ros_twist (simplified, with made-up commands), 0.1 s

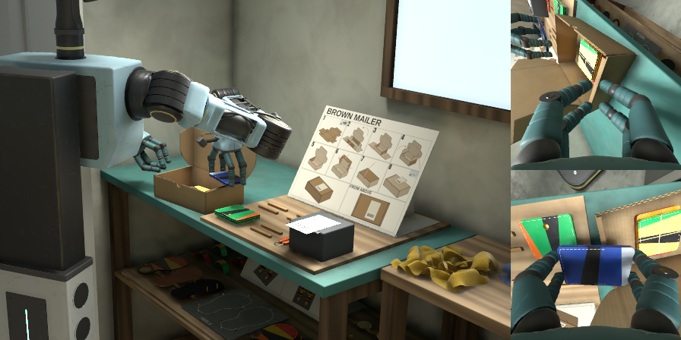R 487 -202 957, 2 -1 -100, 60 80 0, 95, tips 19 -56 131, 19 55 131, -19 55 132, -19 -57 132. L 579 55 939, 0 -81 -59, 1 59 -81, 9, tips 19 13 131, 19 -13 131, -19 -13 131, -19 13 131. Base. Camera -1336 -968 1561, 90 34 -28, 35 -93 2

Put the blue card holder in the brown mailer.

right_twist: {linear: {x: 0.098, y: 0.215, z: -0.011}, angular: {x: -0.09, y: 0.02, z: 0.43}}
right_gripper: {position: 0.081}
right_thumb: {thumb_x: 0.000, thumb_y: 0.000, thumb_z: 0.000}
right_index: {index_x: 0.000, index_y: 0.000, index_z: 0.000}
right_middle: {middle_x: 0.000, middle_y: 0.000, middle_z: 0.000}
right_ring: {ring_x: 0.000, ring_y: 0.000, ring_z: 0.000}
left_twist: {linear: {x: 0.000, y: 0.000, z: 0.000}, angular: {x: 0.00, y: 0.00, z: 0.00}}
left_gripper: {position: 0.010}
left_thumb: {thumb_x: 0.000, thumb_y: 0.000, thumb_z: 0.000}
left_index: {index_x: 0.000, index_y: 0.000, index_z: 0.000}
left_middle: {middle_x: 0.000, middle_y: 0.000, middle_z: 0.000}
left_ring: {ring_x: 0.000, ring_y: 0.000, ring_z: 0.000}
cmd_vel: {linear: {x: 0.000, y: 0.000}, angular: {z: 0.00}}
